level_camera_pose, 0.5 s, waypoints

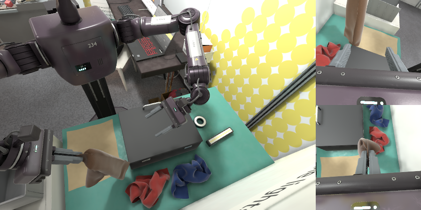R -196 437 125, 60 78 16, 34 -6 -94, 4. L 13 540 284, -80 48 -35, -49 -19 85, 74. Base. Camera 848, 5 82 58, 100 -6 0
R451609281560578516534494406004 L503635321420548465451481585074 B500500500

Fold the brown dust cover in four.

R450593292570566526536500407000 L503638321411529464462497592060
